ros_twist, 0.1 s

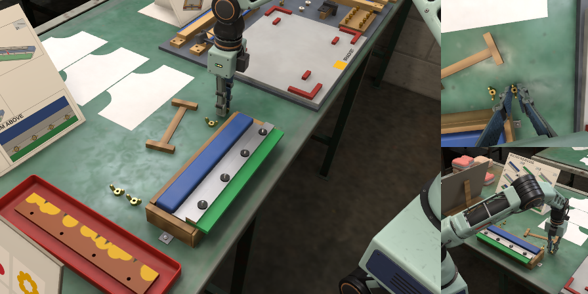R 613 -7 846, 0 0 -100, 42 -91 -1, 15. Base. Camera 12 571 1520, 51 -49 -70, -65 -75 5

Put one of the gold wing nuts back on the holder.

twist: {linear: {x: -0.003, y: 0.002, z: 0.114}, angular: {x: 0.00, y: 0.00, z: 0.00}}
gripper: {position: 0.000}
cmd_vel: {linear: {x: 0.000, y: 0.000}, angular: {z: 0.00}}
